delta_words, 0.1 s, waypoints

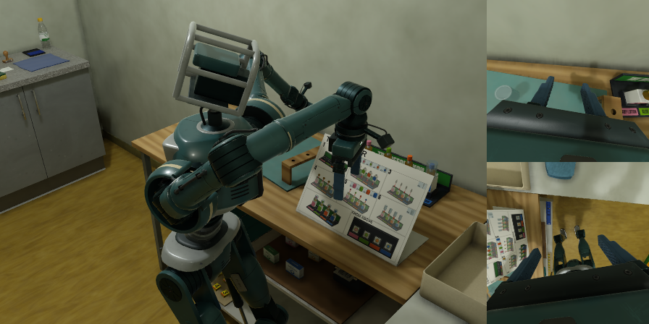R 215 627 977, 0 100 0, -48 0 -88, 110. L 280 912 1940, 61 68 41, 56 0 -83, 52. Base. Camera 1073, -2 50 87, 100 4 0

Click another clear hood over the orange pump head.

R right 0 L left 40 down 31 away 36 tipnear 2 ccw 15 tipleft 2 B500500500
